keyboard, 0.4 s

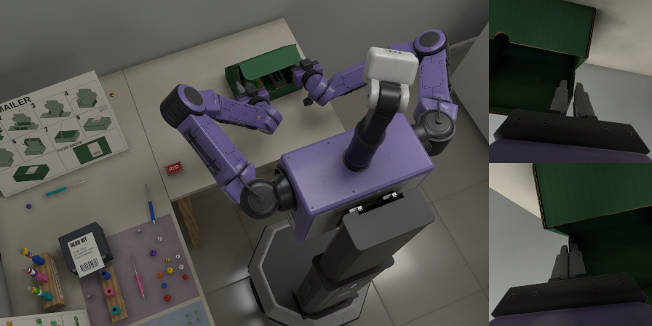R 175 1411 1006, -34 41 85, -93 -1 -36, 6. L -1 1397 897, -35 41 84, -92 1 -38, 16. Base. Camera 2321, 0 91 40, 100 0 0

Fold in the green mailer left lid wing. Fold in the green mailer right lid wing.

R> x6 L> d19 r52 s33 k23 e9 j6 z39
